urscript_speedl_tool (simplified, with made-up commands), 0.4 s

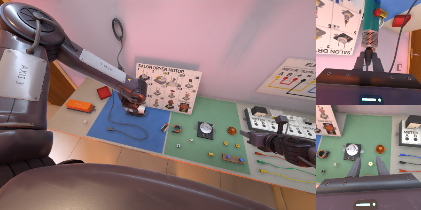R 424 530 223, 2 79 62, 100 0 -4, 39. L -169 486 484, -26 45 85, -96 0 -29, 20. Base. Camera 756, 0 81 59, 100 0 0

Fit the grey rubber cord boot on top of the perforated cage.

right: speedl(in_tool([0.000, 0.000, -0.001, 0.00, 0.00, 0.00]), a=5)
right: rq_move(165)
left: speedl(in_tool([0.014, 0.003, 0.005, 0.00, 0.05, -0.01]), a=5)
left: rq_move(230)
set_base([0.000, 0.000, 0.000])
